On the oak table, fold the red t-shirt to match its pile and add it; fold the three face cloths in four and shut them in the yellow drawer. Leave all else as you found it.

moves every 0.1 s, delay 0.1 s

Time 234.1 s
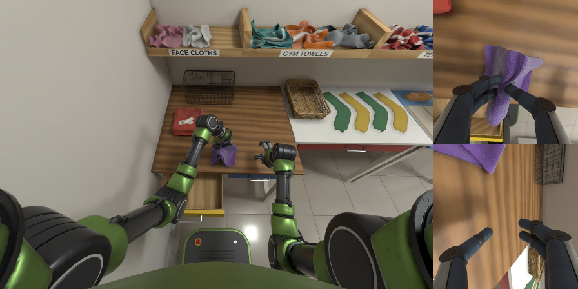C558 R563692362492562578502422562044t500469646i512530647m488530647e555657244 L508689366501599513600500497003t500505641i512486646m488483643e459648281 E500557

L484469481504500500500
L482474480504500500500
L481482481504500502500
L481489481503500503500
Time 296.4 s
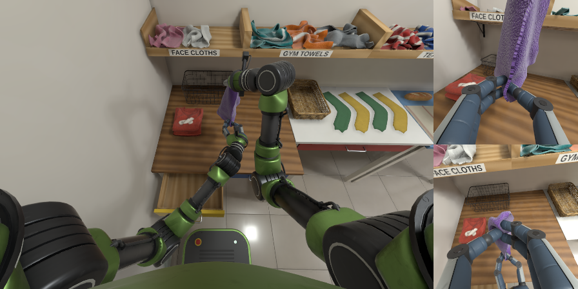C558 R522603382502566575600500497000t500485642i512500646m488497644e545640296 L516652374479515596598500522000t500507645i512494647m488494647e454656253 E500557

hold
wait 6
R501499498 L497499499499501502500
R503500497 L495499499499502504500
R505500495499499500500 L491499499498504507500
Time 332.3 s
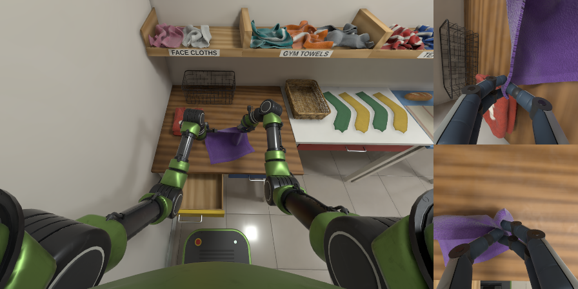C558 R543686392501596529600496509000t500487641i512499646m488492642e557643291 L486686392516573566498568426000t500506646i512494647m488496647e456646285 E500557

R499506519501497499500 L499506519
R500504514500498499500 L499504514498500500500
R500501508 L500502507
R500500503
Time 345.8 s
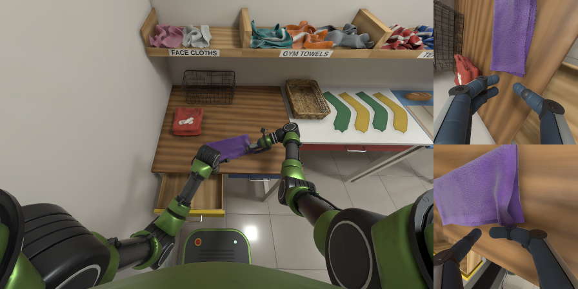C558 R555708369459591507590538522034t500450646i512486625m488515647e569644288 L494694350496573568519568429023t500521645i512481646m488481646e449657251 E500557

R512498494
R512498495
R509498497
R507498498
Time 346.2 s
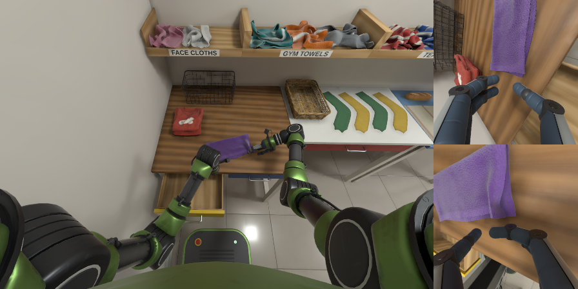C558 R559707367459591507590538522034t500450646i512486625m488515647e570644287 L494694350496573568519568429023t500521645i512481646m488481646e449657251 E500557

hold
hold
hold
hold
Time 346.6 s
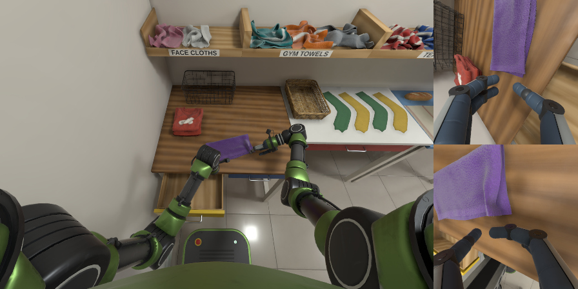C558 R561707367459591507590538522034t500450646i512486625m488515647e571644287 L494694350496573568519568429023t500521645i512481646m488481646e449657251 E500557

R500497498502499499500t500508500i500542522m500513500
R499496498504497498500t500512500
R499495497507494496500t500512500
R498494498510491495500t500512500
R498493497512490495500t500512500
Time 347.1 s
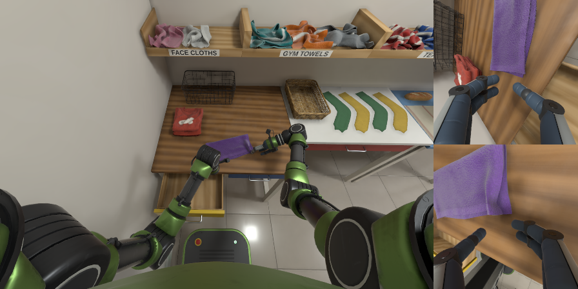C558 R561706367461592510590535526048t500459646i512522646m488526647e570645286 L494694350496573568519568429023t500521645i512481646m488481646e449657251 E500557

R498493496514489494500t500505499i500497499m500496499
R498493496514488494500t500502500i500501500m500501500
R498493497515487493500t500503500m500501500
R497494497514487493500t500503500
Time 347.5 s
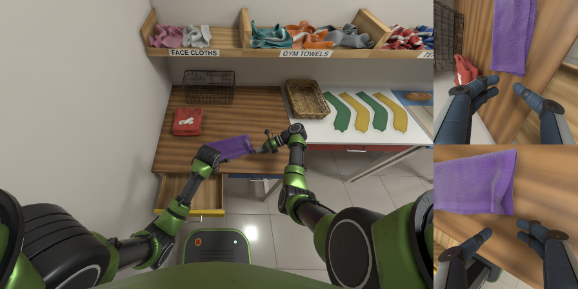C558 R561704366466592519587524542041t500468645i512526646m488526646e568648281 L494694350496573568519568429023t500521645i512481646m488481646e449657251 E500557

R497495497514488493500
R497495497514488494500t500501500
R497496497515488494500
R497496497515488494500
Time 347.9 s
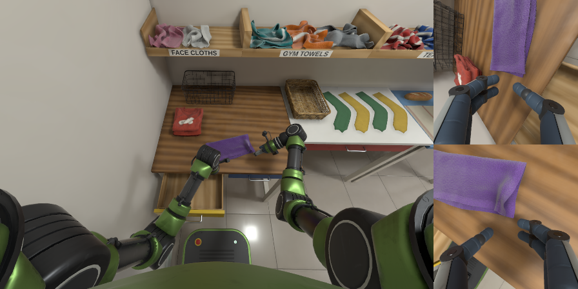C558 R560702366470590530581508558040t500471645i512528647m488528647e566650276 L494694350496573568519568429023t500521645i512481646m488481646e449657251 E500557

R497497497515488493500
R497497498514488493500
R497499498514488493500
R497499499513487492500
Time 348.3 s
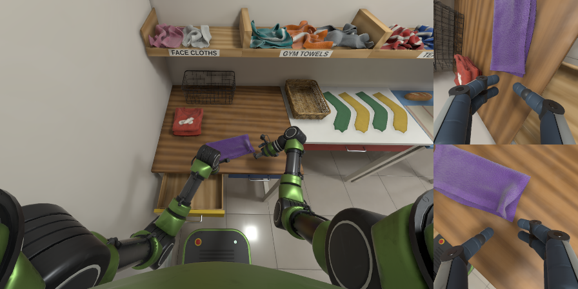C558 R560701365471586542571490569040t500471645i512528647m488528647e563652271 L494694350496573568519568429023t500521645i512481646m488481646e449657251 E500557

R496500498511487490500
R496499499510487488500
R495499499510488488500
R494500499510487488500
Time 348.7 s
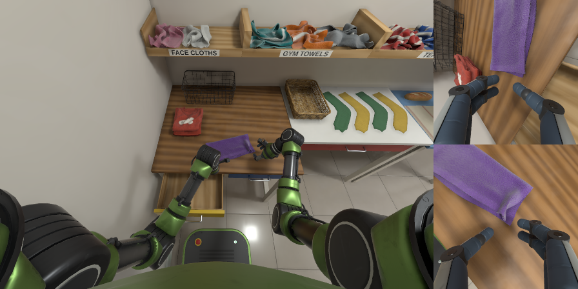C558 R559701365474583550557472577040t500471645i512528647m488528647e561654267 L494694350496573568519568429023t500521645i512481646m488481646e449657251 E500557

R494500499509487488500
R494501499509487488500
R494501499509488488500
R493501500510487488500
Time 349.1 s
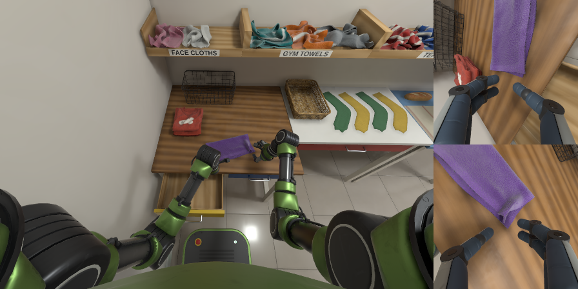C558 R557702365477580555539455580040t500471645i512528647m488528647e559655264 L494694350496573568519568429023t500521645i512481646m488481646e449657251 E500557

R492501500510487488500
R492502499510487488500
R493502500510488487500
R493503500510488487500
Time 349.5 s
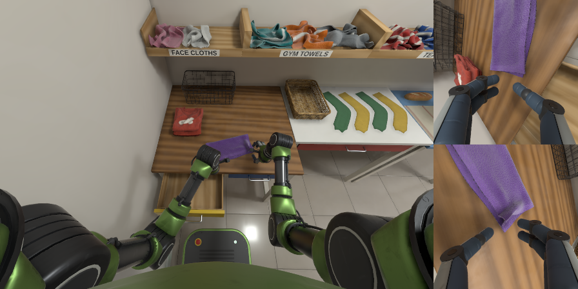C558 R555702366480576561519442579040t500471645i512528647m488528647e557656260 L494694350496573568519568429023t500521645i512481646m488481646e449657251 E500557

R493503500509487488500
R493503500509487488500
R493504501509488489500
R493508506507492492500
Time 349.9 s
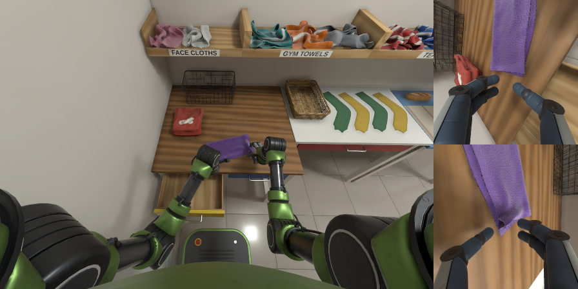C558 R552704366481572567497432573040t500471645i512528647m488528647e556656256 L494694350496573568519568429023t500521645i512481646m488481646e450657251 E500557

R494512512 L500499499
R494511517
R495507519
R496503517
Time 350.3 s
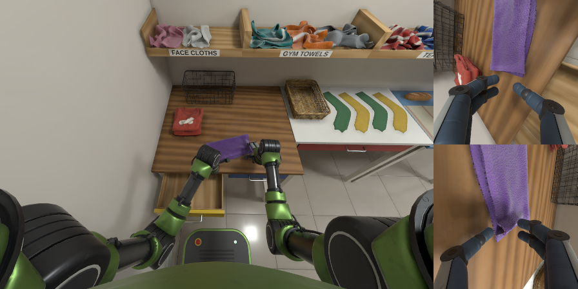C558 R550707370481569570487428568040t500471645i512528647m488528647e555656257 L494694350496573568519568429023t500521645i512481646m488481646e450657252 E500557

R497500512
R497499506
hold
R499499500
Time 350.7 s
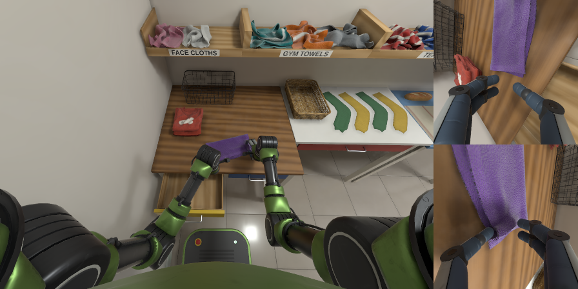C558 R549708375481569570487428568040t500471645i512528647m488528647e555655262 L494694350496573568519568429023t500521645i512481646m488481646e450657251 E500557

hold
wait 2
R500500499t500504500i500496500m500496500
R500501499t500505500i500495500m500495500
R500502499t500505500m500495500
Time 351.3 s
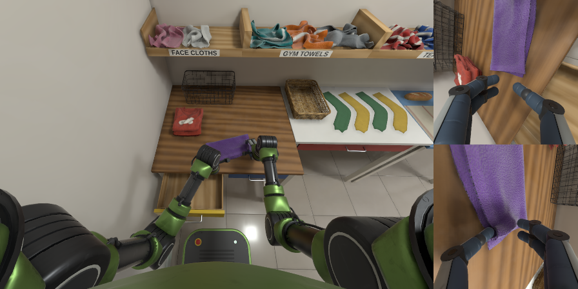C558 R549708375481569570487428568037t500472645i512527647m488526647e555655262 L494694350496573568519568429023t500521645i512481646m488481646e450657251 E500557

R500502499t500505500i500495500m500495500
Rt500505500i500495500m500495500
Rt500505500i500495500m500495500
Rt500505500i500495500m500495500
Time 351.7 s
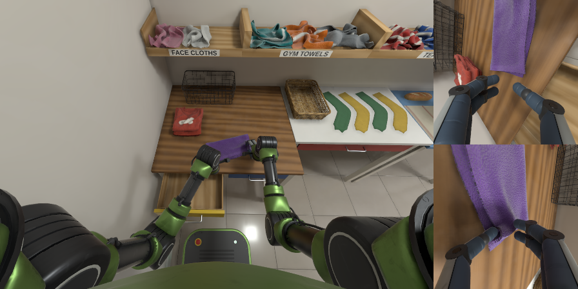C558 R549709375481569570487428568025t500478645i512521647m488520647e555655262 L494694350496573568519568429023t500521645i512481646m488481646e450657251 E500557

Rt500505500i500495500m500495500
Rt500505500i500495500m500495500
Rt500505500i500495500m500495500
Rt500505500i500495500m500495500
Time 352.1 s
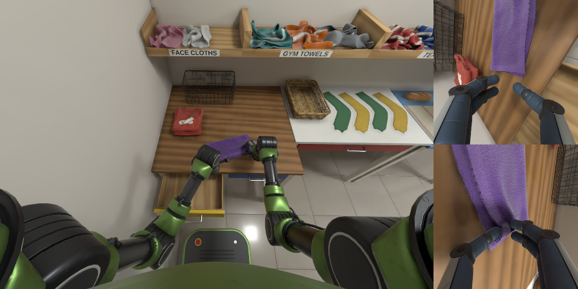C558 R549709375481569570487428568014t500484645i512515647m488515647e555655262 L494694350496573568519568429023t500521645i512481646m488481646e450657251 E500557

Rt500505500i500495500m500495500
Rt500505500i500495500m500495500
Rt500505500i500495500m500495500
Rt500505500i500495500m500494500
